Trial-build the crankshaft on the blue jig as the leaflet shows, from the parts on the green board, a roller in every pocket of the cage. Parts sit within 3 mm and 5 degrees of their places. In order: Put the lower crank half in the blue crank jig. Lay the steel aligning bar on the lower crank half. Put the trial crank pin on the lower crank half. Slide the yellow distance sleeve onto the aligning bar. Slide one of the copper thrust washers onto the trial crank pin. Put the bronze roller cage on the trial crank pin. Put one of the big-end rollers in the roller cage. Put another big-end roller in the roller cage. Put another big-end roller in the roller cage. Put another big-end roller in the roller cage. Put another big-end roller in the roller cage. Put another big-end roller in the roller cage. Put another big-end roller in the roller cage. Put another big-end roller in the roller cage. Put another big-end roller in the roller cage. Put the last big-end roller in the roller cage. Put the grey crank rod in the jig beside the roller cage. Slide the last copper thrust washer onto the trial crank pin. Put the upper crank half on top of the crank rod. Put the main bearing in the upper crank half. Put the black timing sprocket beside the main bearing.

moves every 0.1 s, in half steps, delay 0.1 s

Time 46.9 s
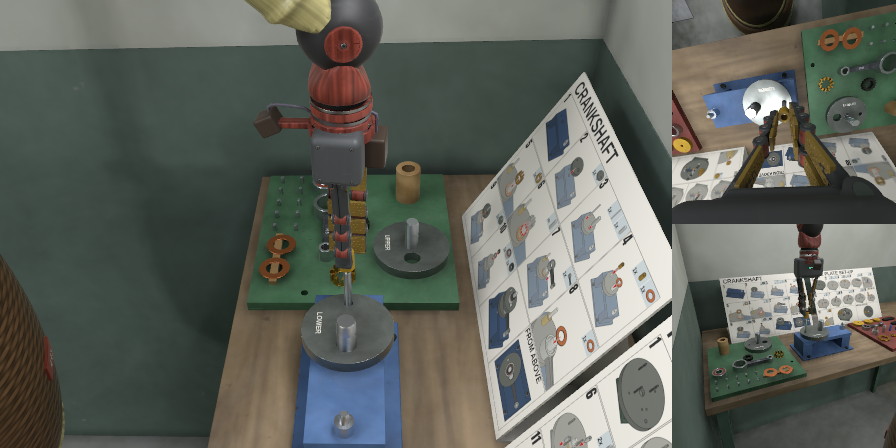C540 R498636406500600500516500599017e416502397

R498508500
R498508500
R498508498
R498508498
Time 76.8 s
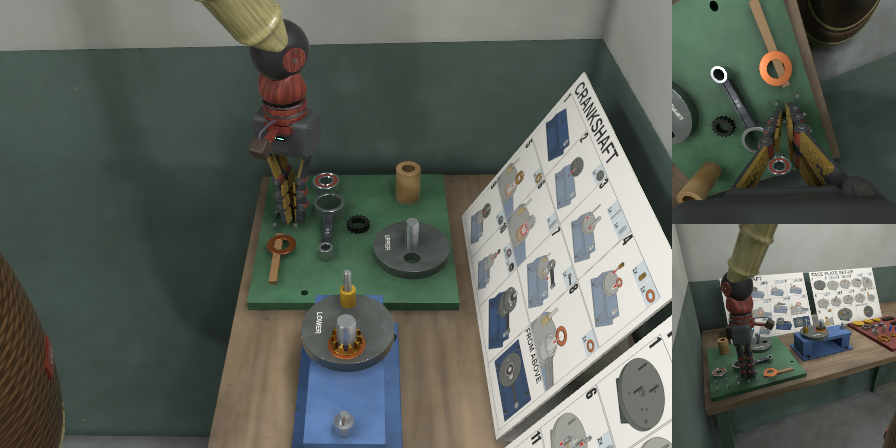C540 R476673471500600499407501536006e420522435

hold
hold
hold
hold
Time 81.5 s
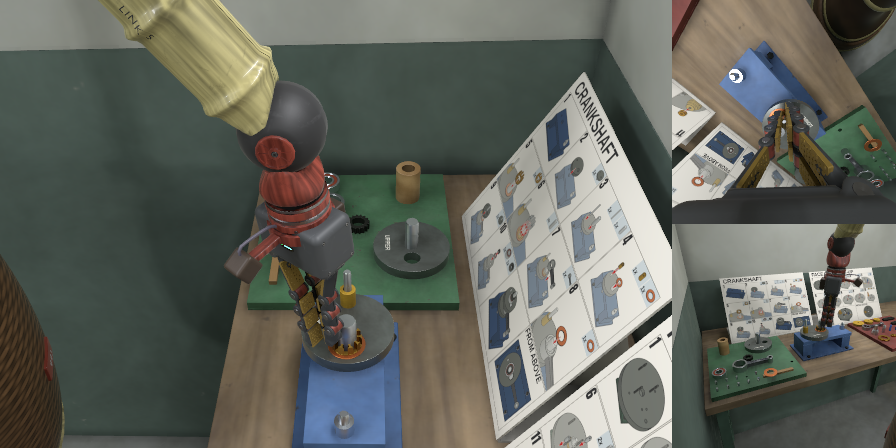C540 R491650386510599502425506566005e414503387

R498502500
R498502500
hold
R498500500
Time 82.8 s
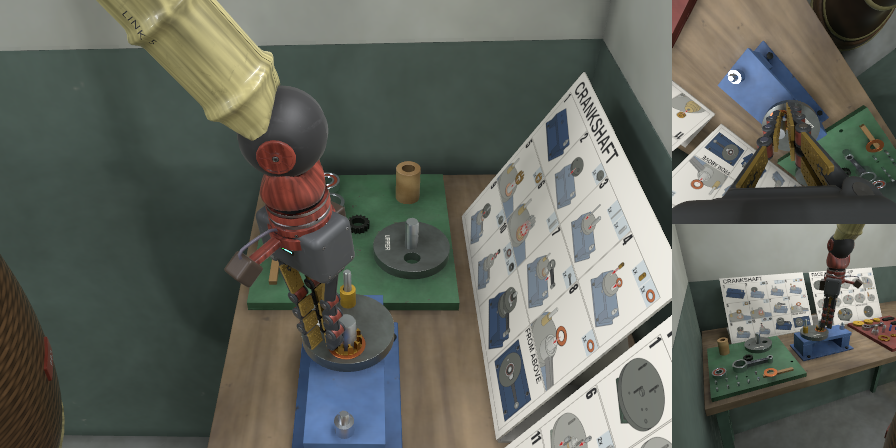C540 R491651386510599502426506567013e414504387

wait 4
R496496500
hold
hold
hold
R494478498
R492458500500498500500
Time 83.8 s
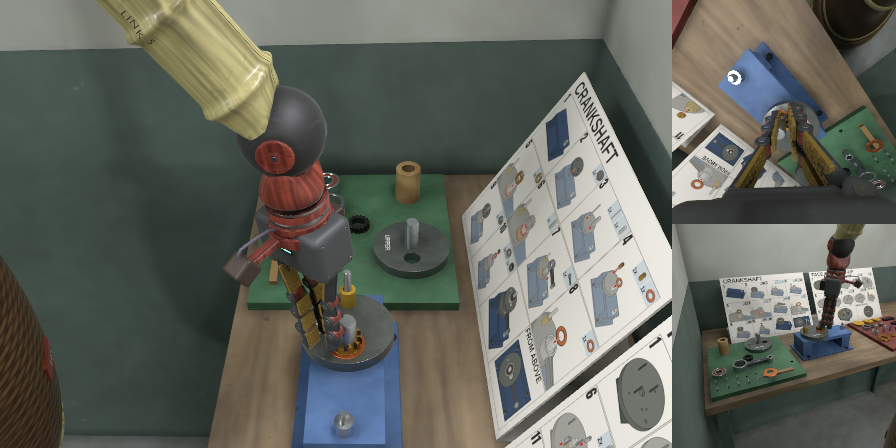C540 R491651386510599502426506567013e414504387

R490446514498492500500
R486452536498484500500
R477472574498470500500
R469498606496456502500
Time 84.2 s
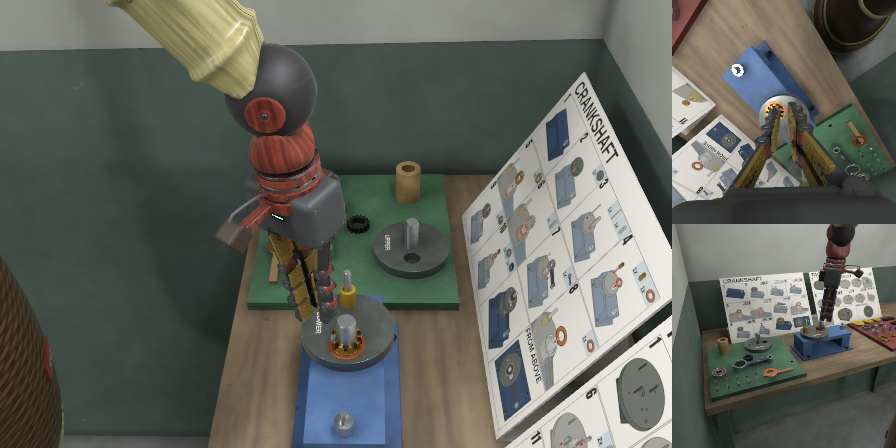C540 R489641390510599502421507561013e408499389

R462520624496448502500
R462530628496446502500
R460536625498448502500
R460538623498448504500
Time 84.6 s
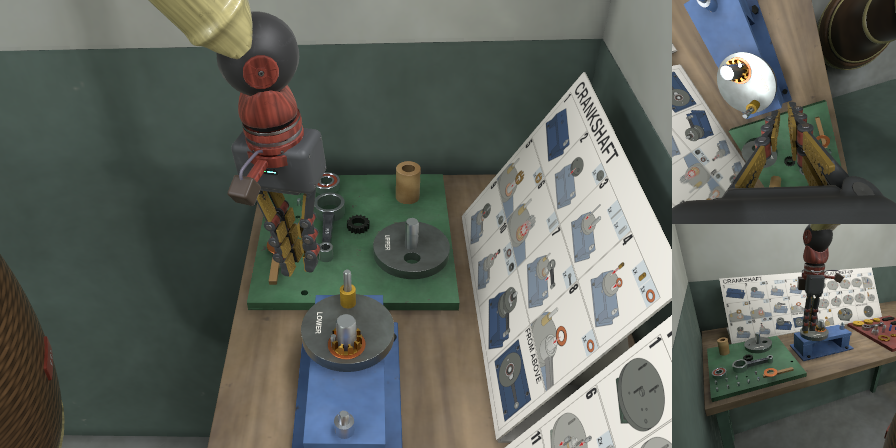C540 R482646415508600501405508529013e407499399

R460542622498448504500
R462544622498448504500
R462548622500448504500
R464548618500448504500
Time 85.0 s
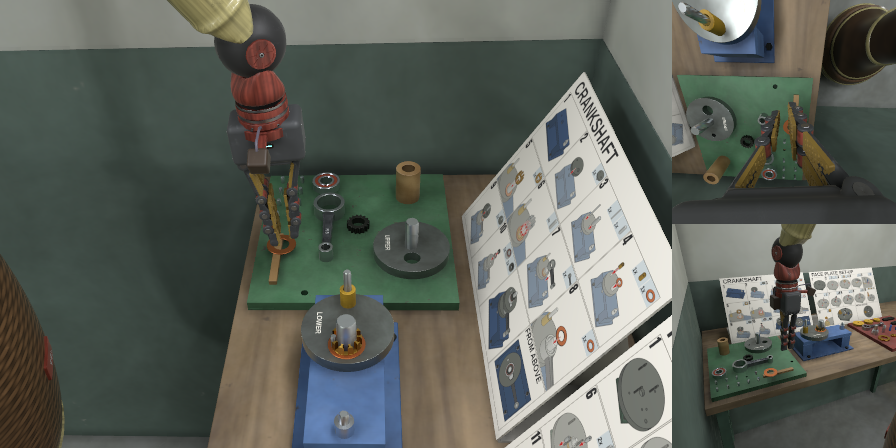C540 R475655441505600500400505492013e409504413

R467546606500454504500
R471540592500460504500
R479530568502470504500
R487518544502480502500
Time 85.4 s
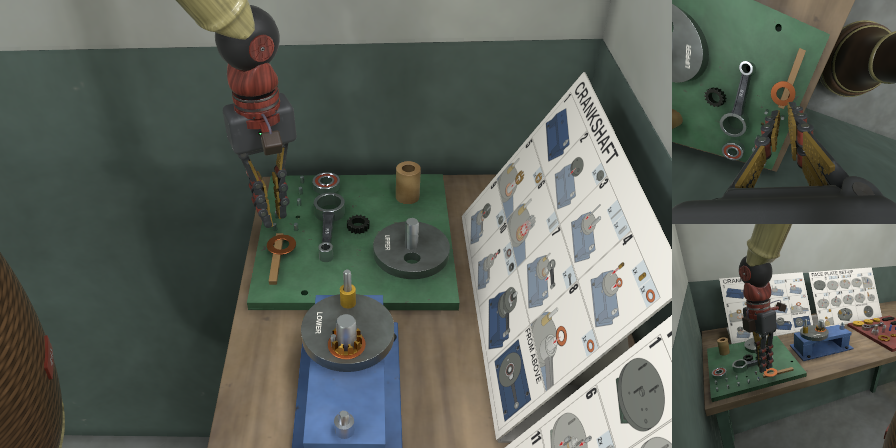C540 R468664462502600499408501462013e412511427

R494508520502490502500
hold
hold
hold
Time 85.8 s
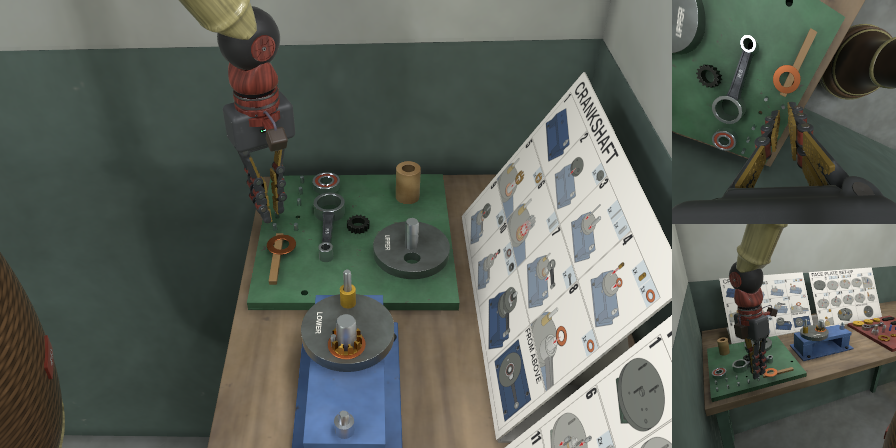C540 R467667466501600499410500456013e413514431

hold
hold
R500498496
hold
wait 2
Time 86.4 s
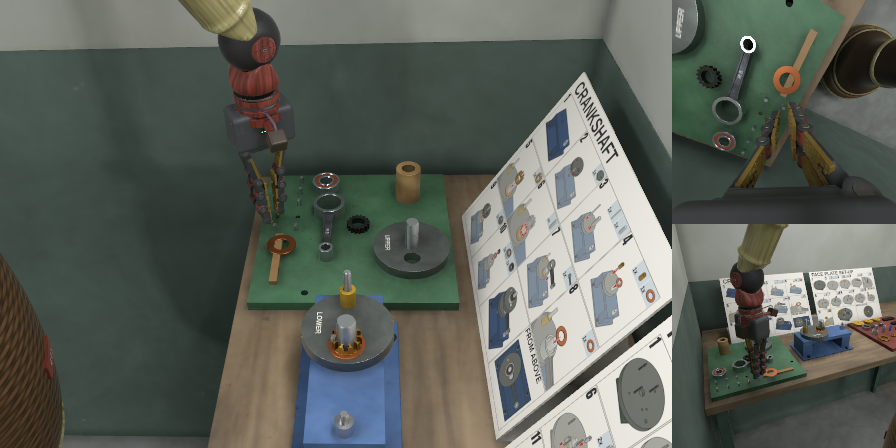C540 R467667466501600500410501456013e413514431

R498510498
R498522500
R498528500
R500520500
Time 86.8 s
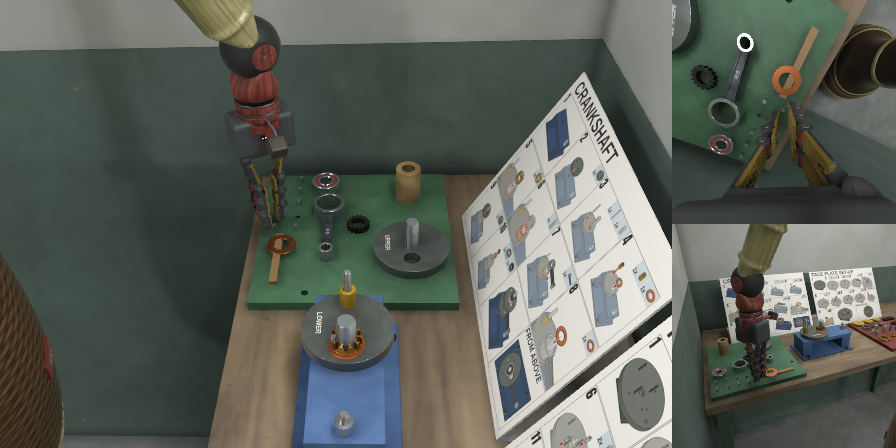C540 R467669466501600500410500456013e414516431

R498512496
R498504496
hold
hold
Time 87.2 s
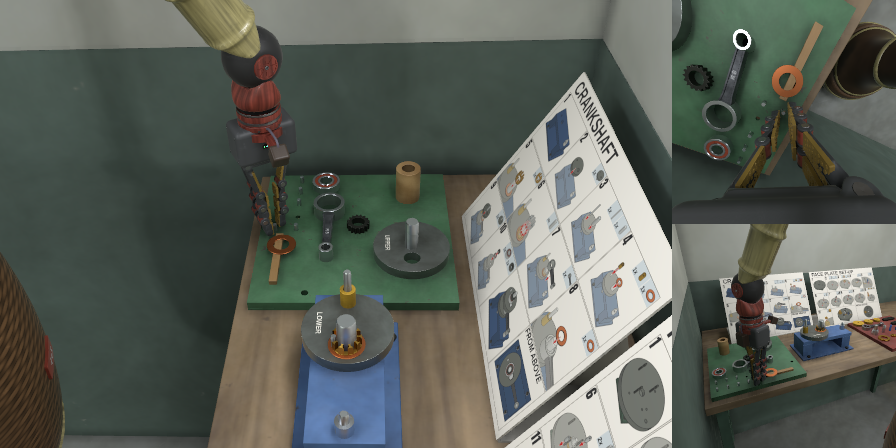C540 R467673466501600500410500456013e416518432

R500498498500500498487
hold
R498496498
hold
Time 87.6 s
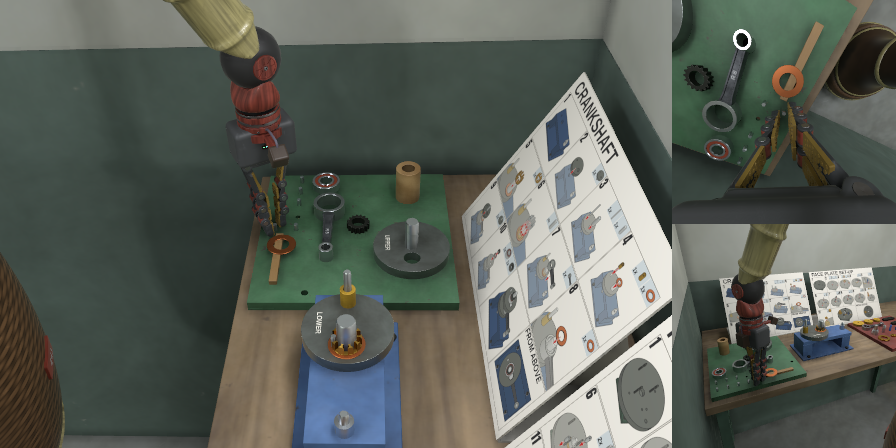C540 R467673466502600500410501456013e416518433

hold
hold
hold
hold
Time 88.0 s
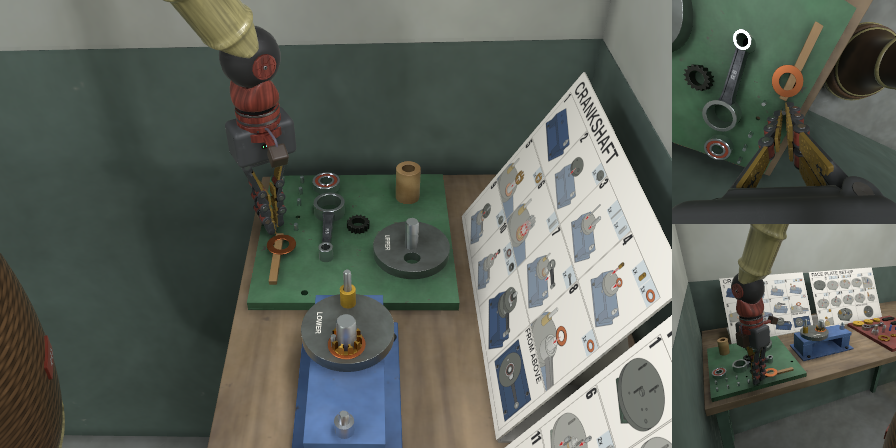C540 R467673466502600500410501456006e416518433

hold
hold
R498476498
R500456494
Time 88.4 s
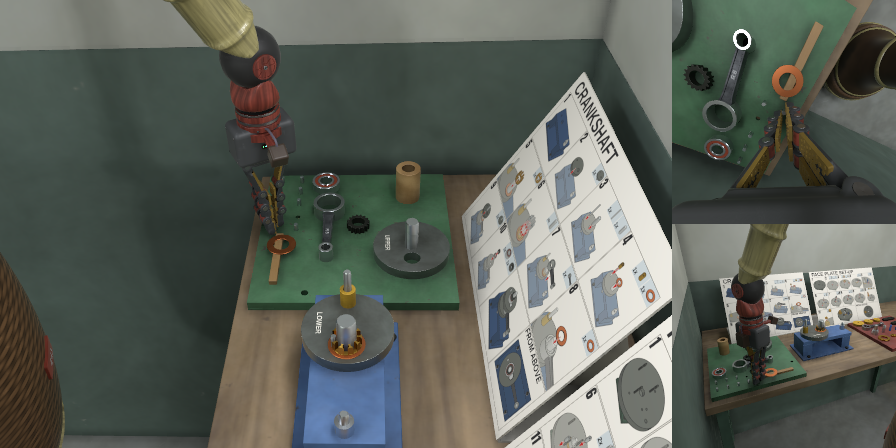C540 R467673466501600500410501456005e416518433

R506446472500498500500
R513450444500496500500
R523450412500494498500
R529450390498492496500
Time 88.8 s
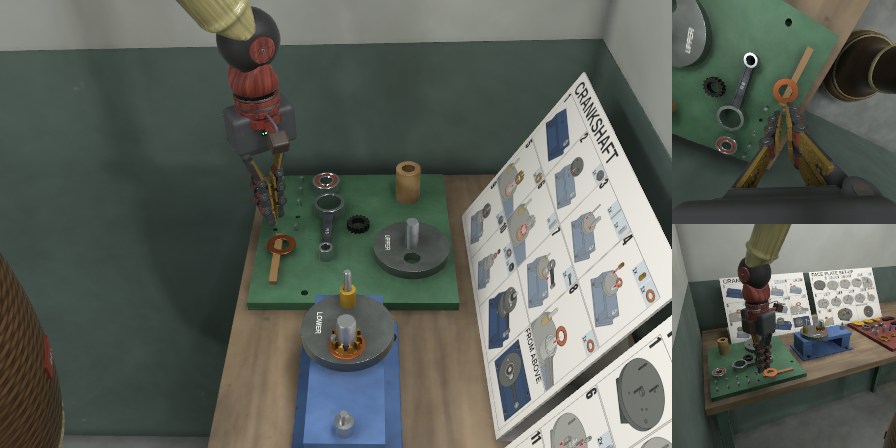C540 R469663459502600500411502454005e412512427

R534452376496490494500
R534454372496490494500
R534458370494490496500
R534460370494490496500
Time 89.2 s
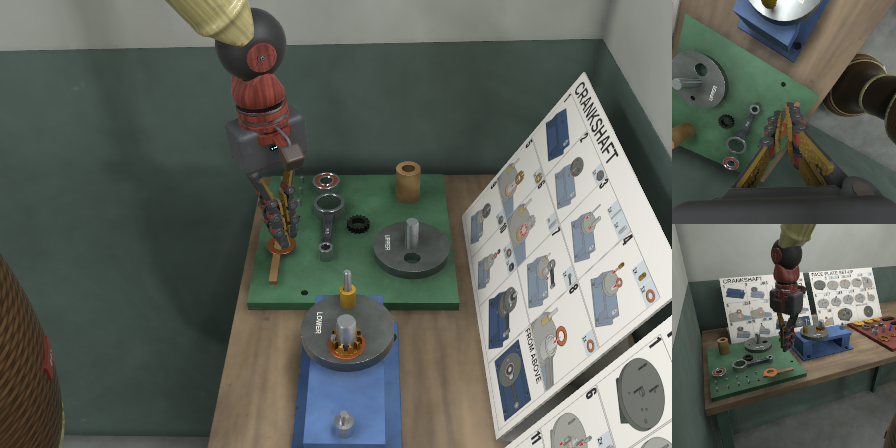C540 R476654434506600500414505448005e410504413

R536466368494490496500
R536470370496492494500
R532482378496492496500
R527490392496492496500
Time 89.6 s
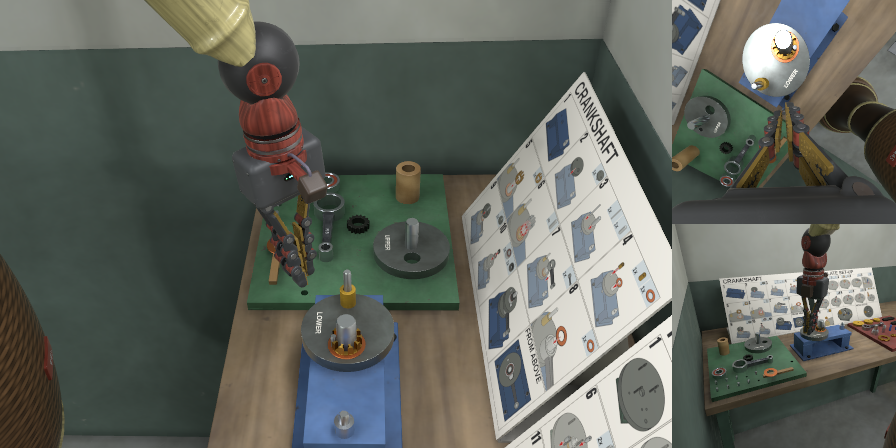C540 R483648408509600498418506443005e408500400

R521496418494494496500
R515498444
R506498474496498498500
R502498492
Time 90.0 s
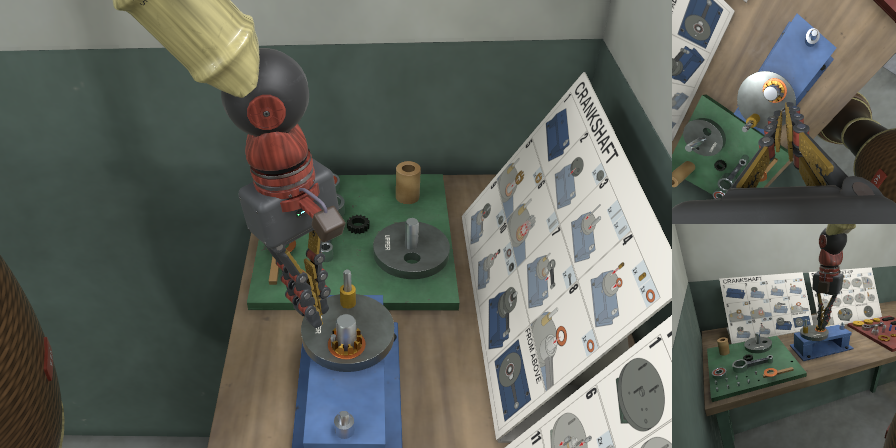C540 R488647393511599496420506440005e410500393

hold
hold
hold
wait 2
R498496502
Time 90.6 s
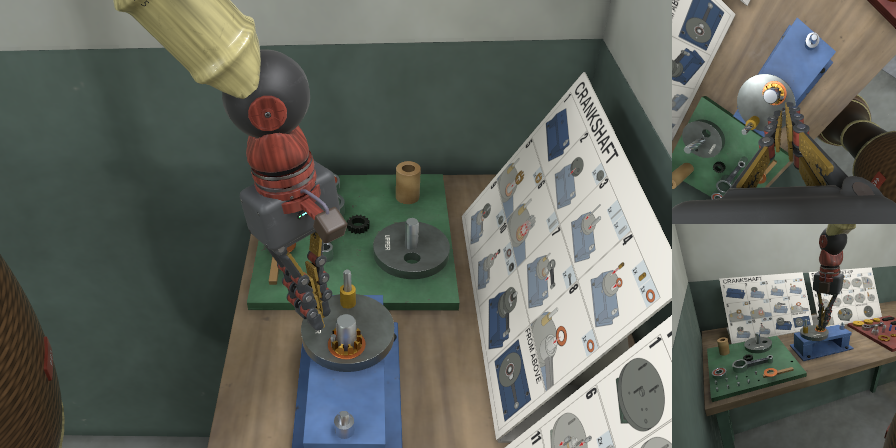C540 R488647392511599495421506439005e410501392

hold
hold
hold
R500498498
R504500496
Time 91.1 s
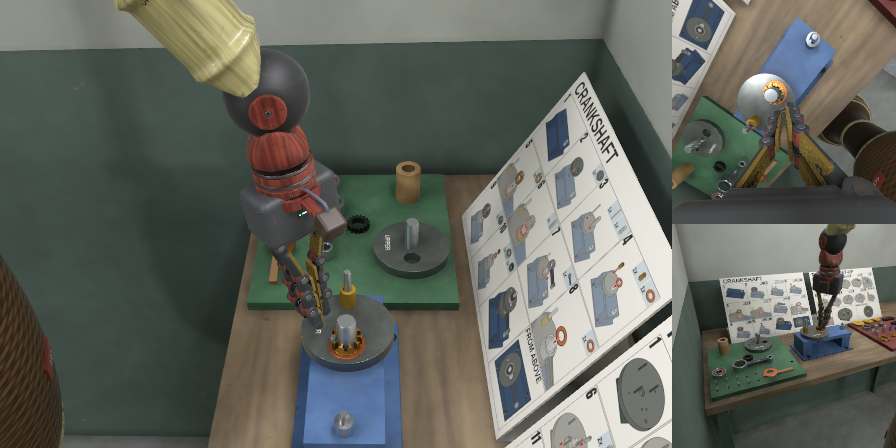C540 R488647393511599495421506439005e410501393

R508500496
R508500496
R508500496
R506500496
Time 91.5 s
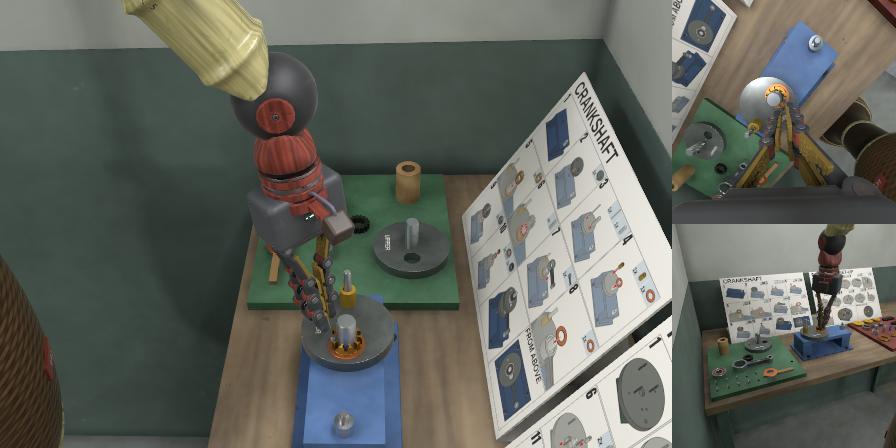C540 R490648392511599496421506439005e411501392

R506500496
R504502498
R502504498
hold
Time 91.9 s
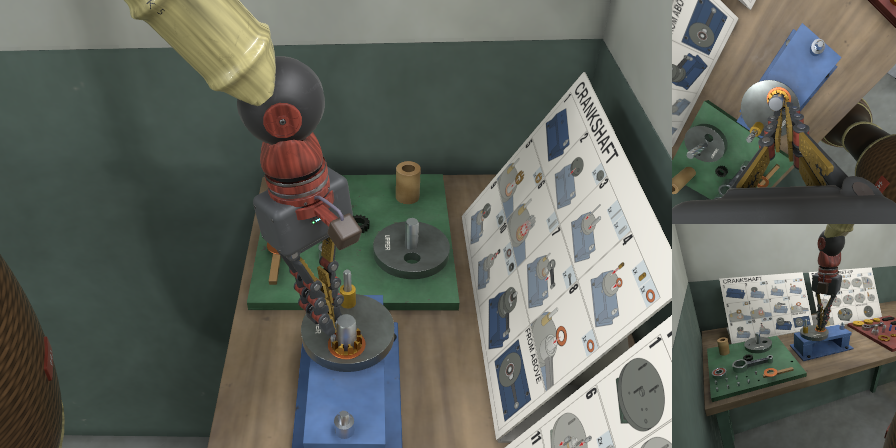C540 R491649391511599496421506439005e413502392

R498500500
R498500500
hold
R498500500
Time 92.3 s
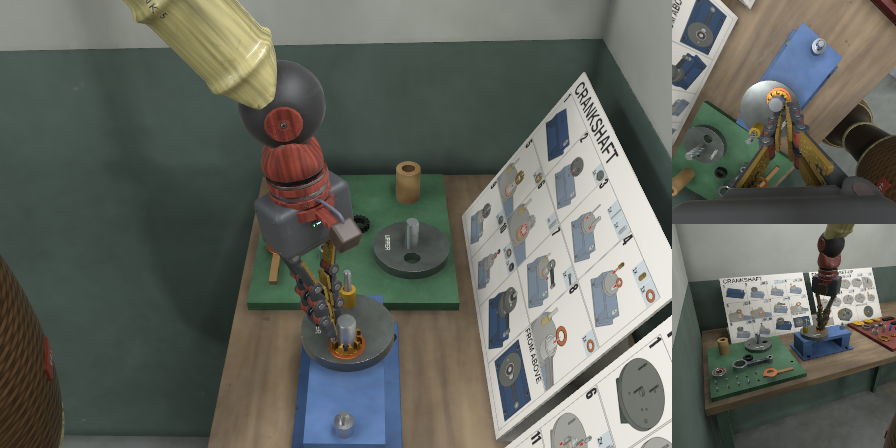C540 R491650391511599495421506439005e413503392

R498502500
R498502500
R498502500
hold
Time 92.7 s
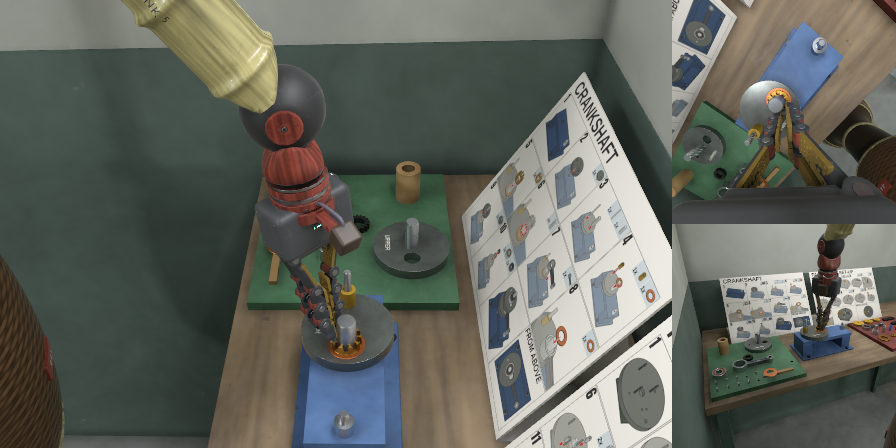C540 R491651391511599495421506439005e414503392

hold
hold
R498496500500498500510
R498496500500498500507
hold
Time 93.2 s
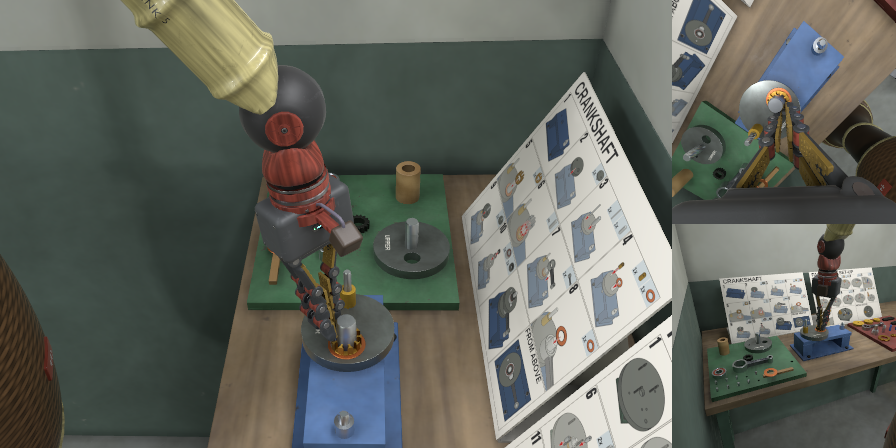C540 R491651391511599496421506439005e414504392

hold
hold
hold
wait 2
R496478502
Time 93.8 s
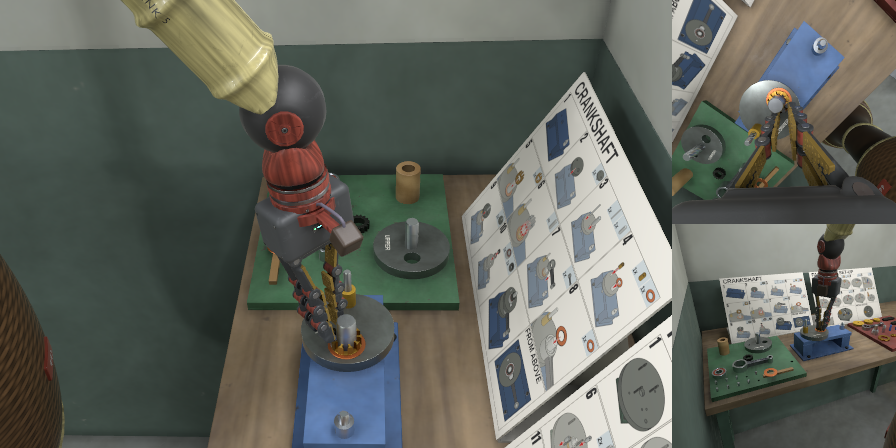C540 R491651391511599496421506438013e414504392

R494458506
R494442514
R490442528500498502500
R487450560500494504500
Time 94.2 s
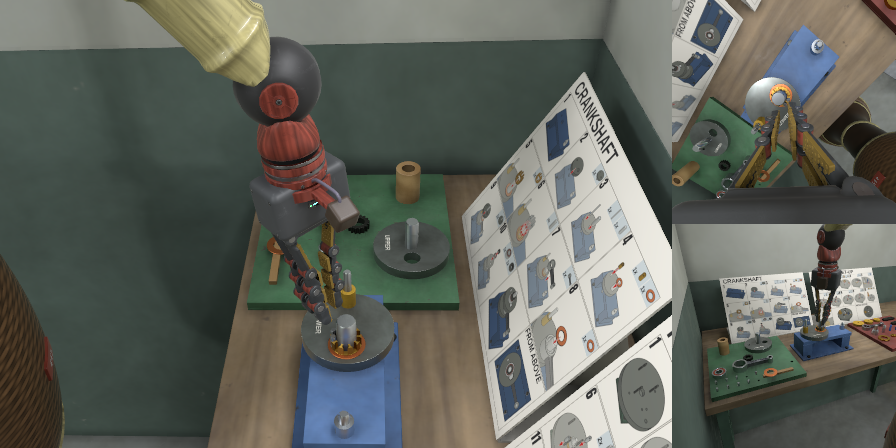C540 R491644393511599496421506439013e410500393

R483466592502490504500
R479498612502490504500
R476528616502490506500
R475548614502488506500
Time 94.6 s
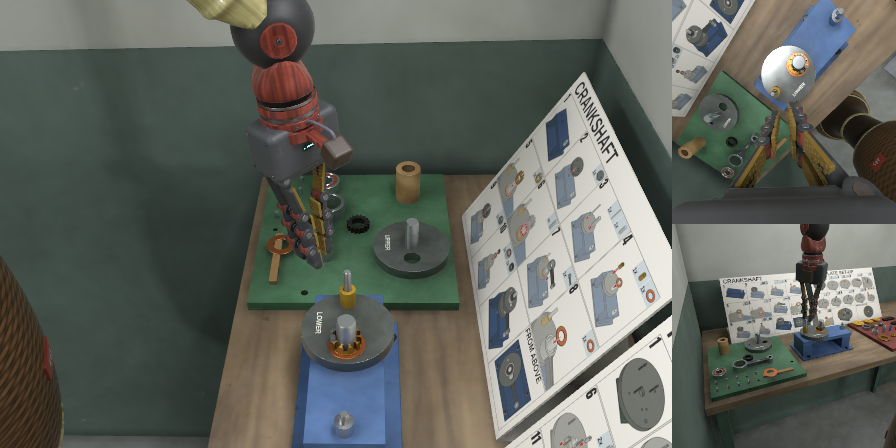C540 R487639412509600496425504434013e406497399

R479552612502488506500
R477554610504490504500
R477556610504490504500
R477558608504490504500
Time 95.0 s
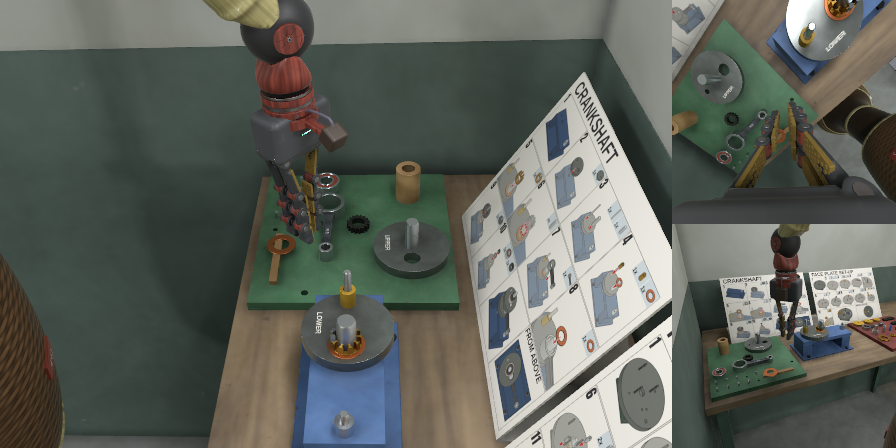C540 R484648433506600497430502429013e411503411

R479560604504488504500
R481556592504490504500
R483548578504492502500
R487536556504494502500
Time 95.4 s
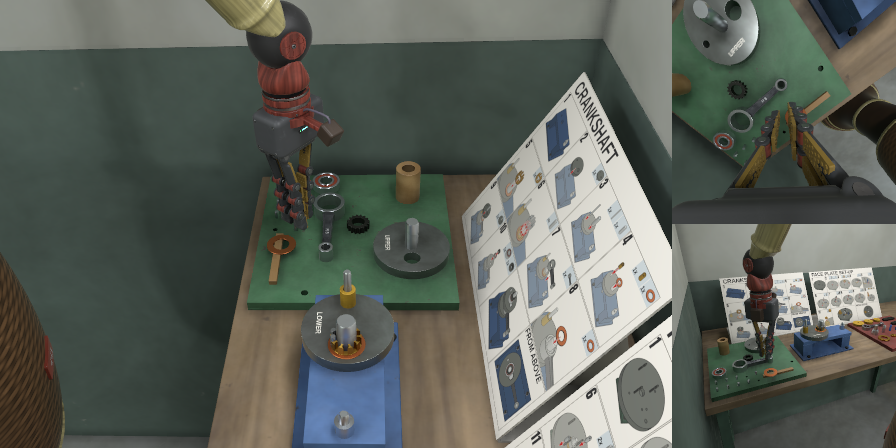C540 R479662456502600498436500424013e416512423

R490524536
R496512516
R498502504
hold
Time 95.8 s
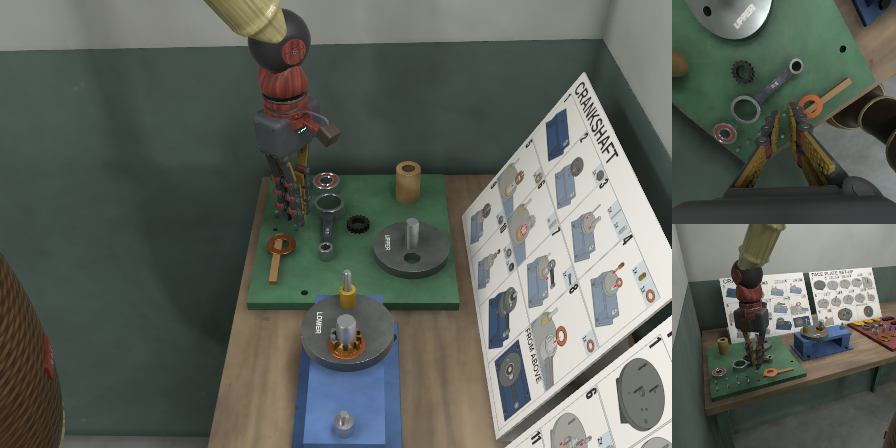C540 R478667463502600499437501422013e418517429

hold
hold
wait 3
R498510496
R498524496
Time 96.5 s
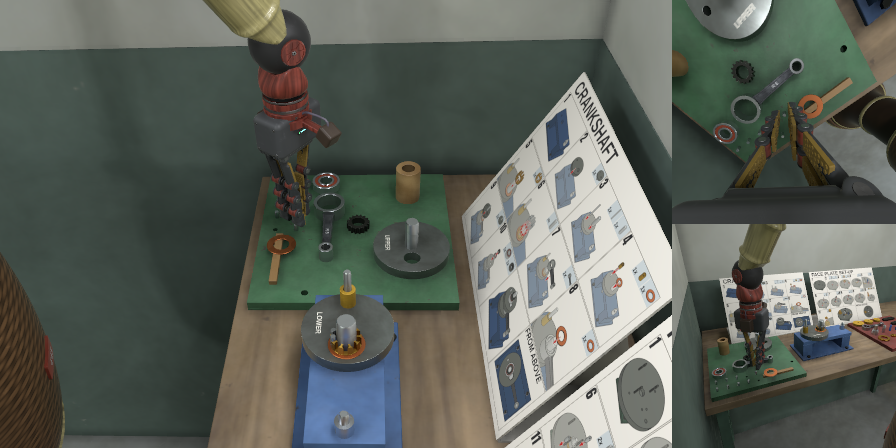C540 R478667463502600500437501422013e418517429

R498528496
R500520498
R500510498
R498506498
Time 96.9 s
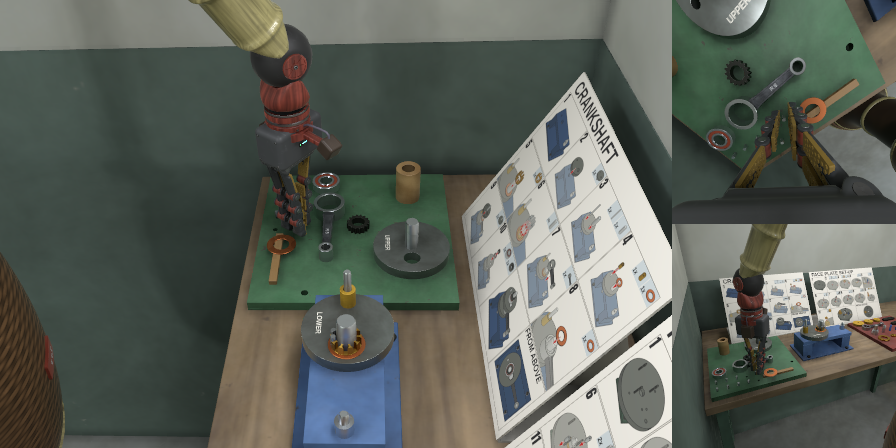C540 R478672463501600500437501422013e421520430

hold
hold
R500496498500500500487
hold
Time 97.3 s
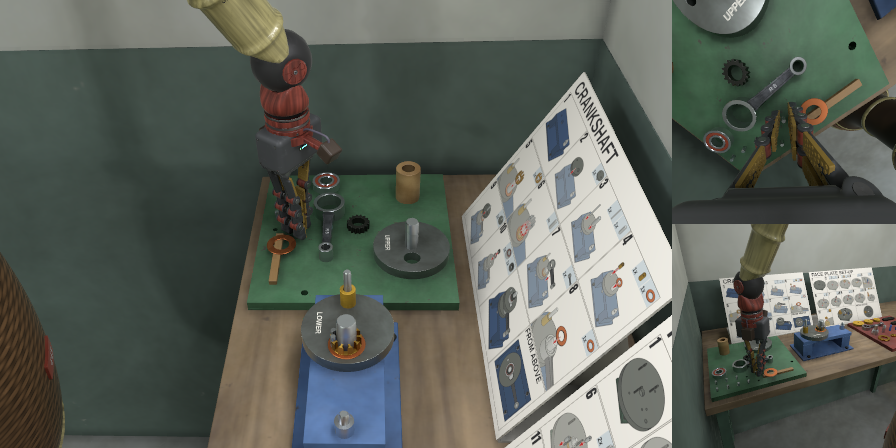C540 R478673463502600500437501422013e421521431

hold
hold
hold
hold
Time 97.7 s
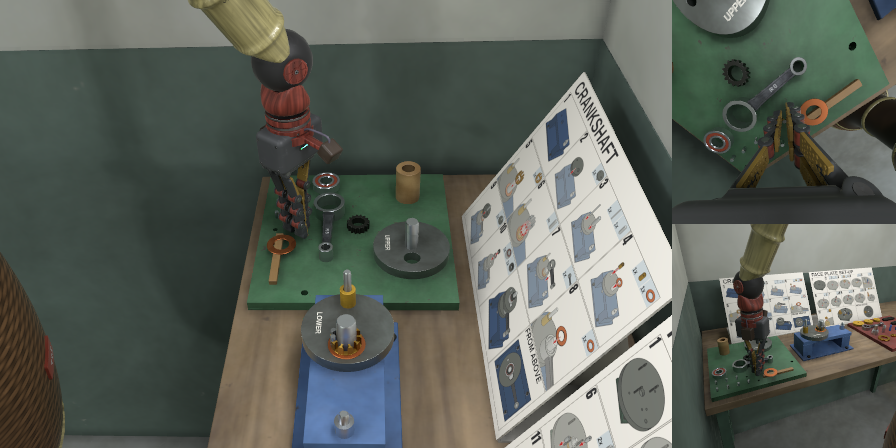C540 R478673463501600500437501422007e421521431

hold
hold
hold
hold
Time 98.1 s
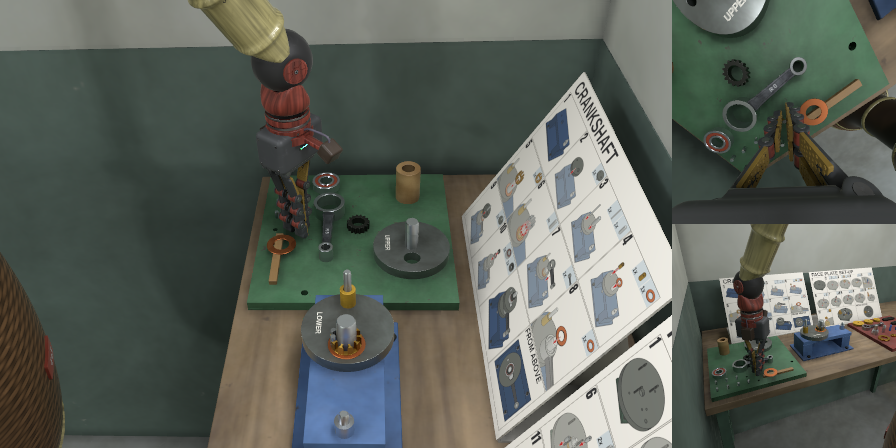C540 R478673463501600500437501422006e421521431

hold
hold
R498476498
R500456494
R502446472502508498500
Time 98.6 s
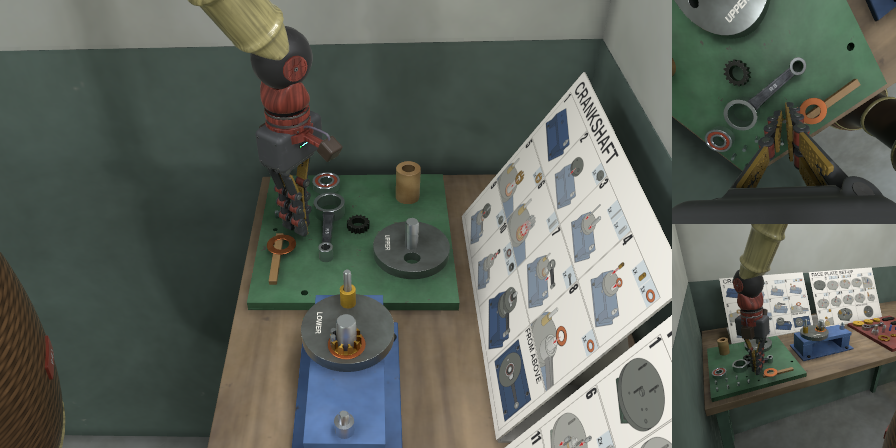C540 R478671463502600500437501422006e421520430

R507450440502520500500
R513446410502530500500
R519440390504536500500
R522438380504540498500
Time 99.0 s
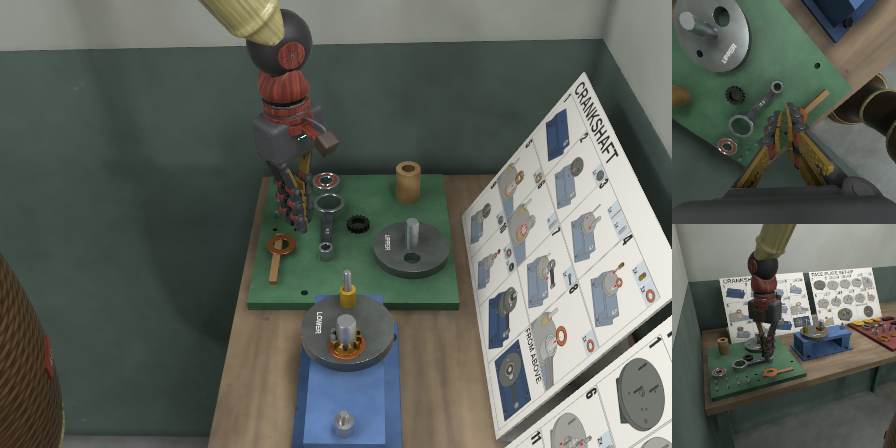C540 R480660450503600502426503433006e417512422

R520438376502542498500
R520440374502544500500
R522442374502544500500
R522448372502544500500
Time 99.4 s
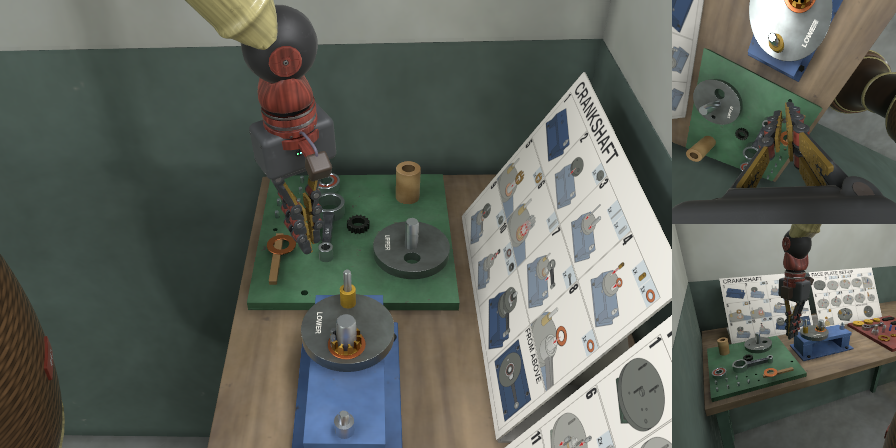C540 R485648425504600504409506458006e412503406

R522452370502544500500
R522462366504544500500
R524474368504544500500
R520504384504540502500
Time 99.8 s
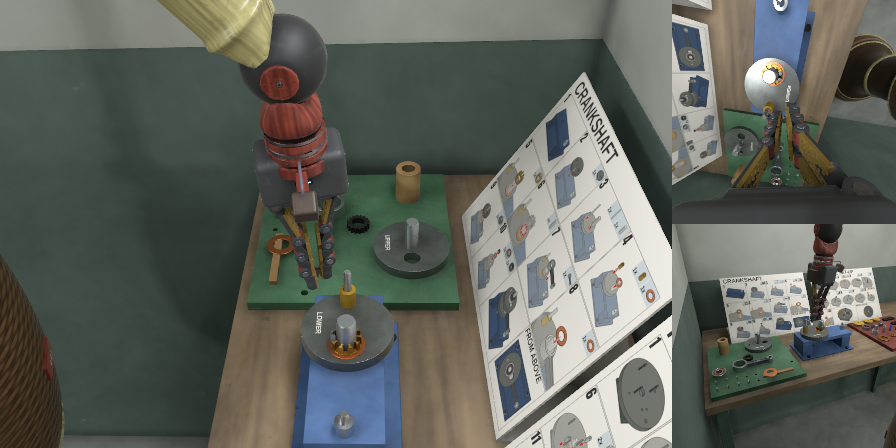C540 R489639398506600507401507488006e408499393

R515530408502532502500
R509544442500520500500
R504540470498510498500
R498524490498504498500
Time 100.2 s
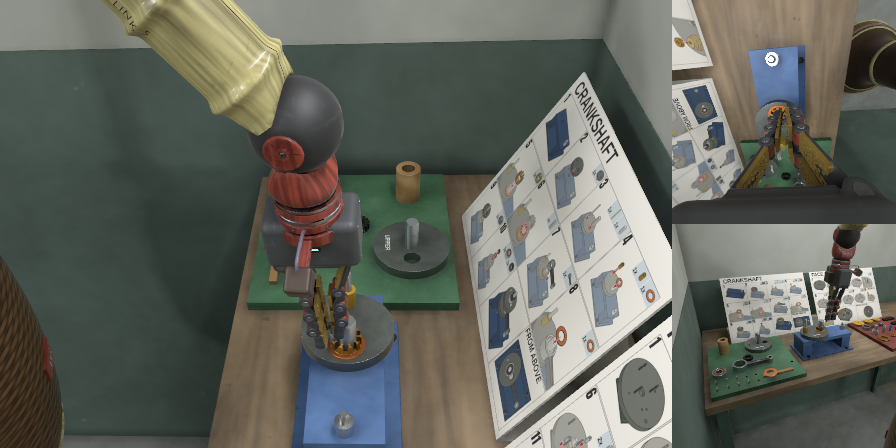C540 R493645381506599508400506508006e413502384

hold
hold
hold
hold
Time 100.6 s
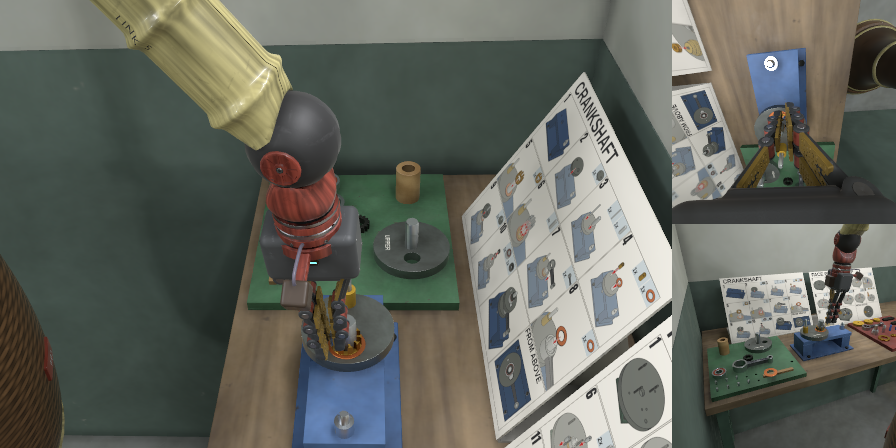C540 R492647381507599507401507509006e414503384

hold
R498498504
hold
hold
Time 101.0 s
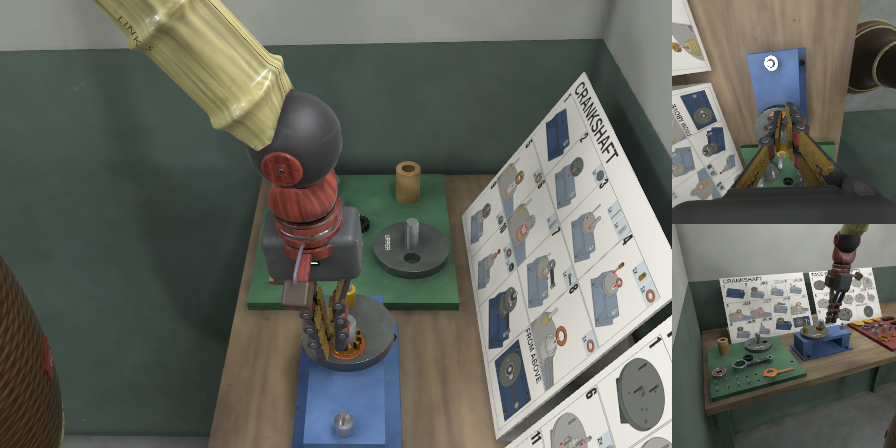C540 R493648381507599507401507509006e415503384

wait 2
R500498504
R502500506
R502502506
R502502506
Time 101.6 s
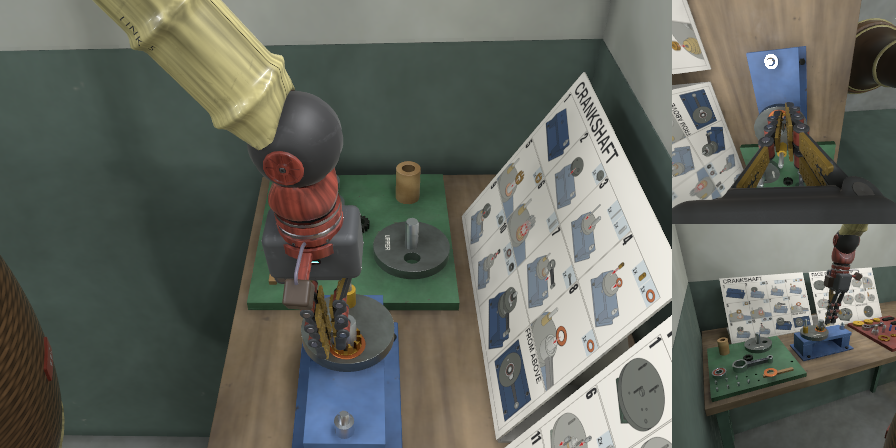C540 R493648382507599507401506509006e415504384

R500502504
R500502504
hold
R498500502
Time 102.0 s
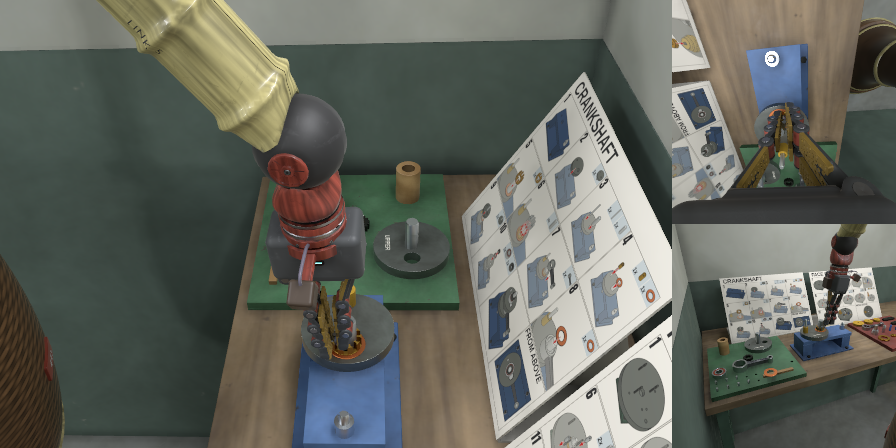C540 R494649382507599507401506509006e416505384

R498500500
R498502500
hold
R496502502
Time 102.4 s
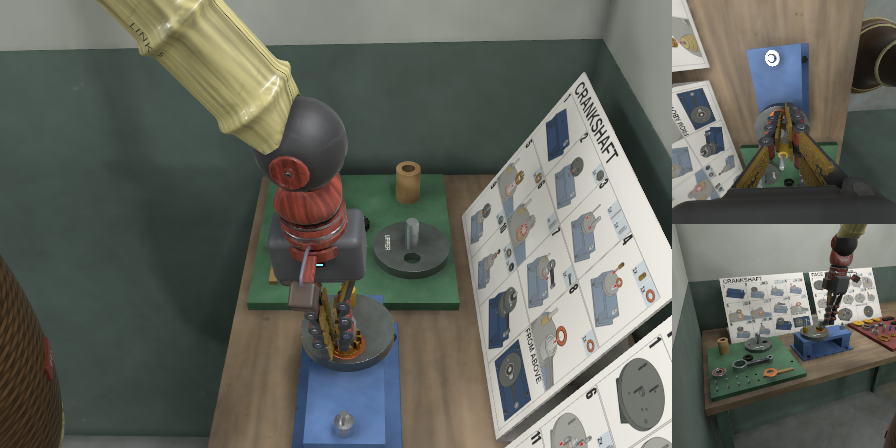C540 R494650383507599507401507509006e417505384

hold
R496502502
hold
R498498500
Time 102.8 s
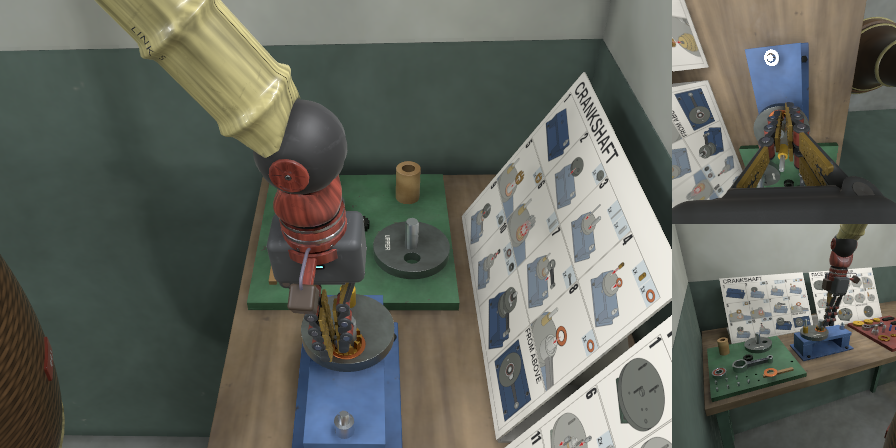C540 R494651383507599507401507509006e417505384

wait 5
R496496500
hold
hold
hold
